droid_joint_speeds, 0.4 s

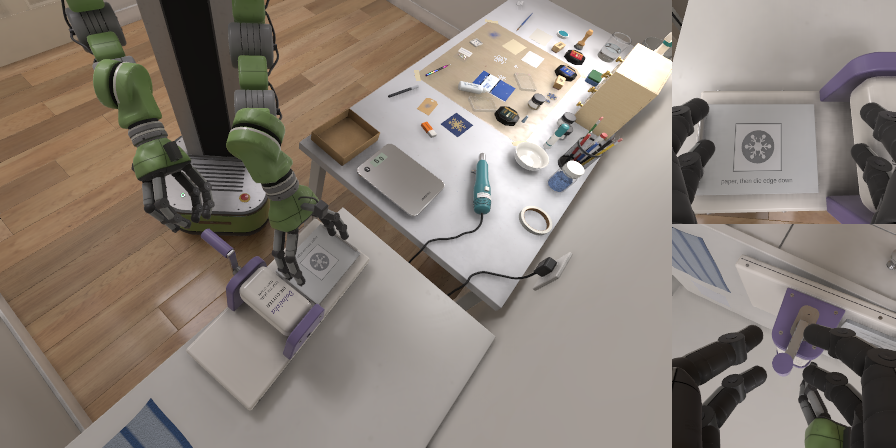R joints -29 14 53 65 154 92 29, 663 130 172, 70 42 -58, -70 57 -44, 30, tips 18 -23 147, 18 23 147, -18 23 147, -18 -23 147. L joints 7 48 12 73 111 127 -104, 719 371 148, 41 44 -80, 75 -66 2, 115, tips 18 66 146, 18 -65 147, -18 -66 147, -18 65 146. Torso joints 534. Camera 1012 311 771, -50 14 -86, 4 99 14

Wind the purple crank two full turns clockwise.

[-0.02, 0.06, -0.03, -0.05, -0.02, -0.03, 0.04, 0.76, 0.000, 0.000, 0.000, 0.000, 0.000, 0.000, 0.000, 0.000, 0.000, 0.000, 0.000, 0.000, 0.04, 0.43, -0.14, -0.40, 0.55, 0.21, 0.23, 0.09, 0.000, 0.000, 0.000, 0.000, 0.000, 0.000, 0.000, 0.000, 0.000, 0.000, 0.000, 0.000, 0.000]
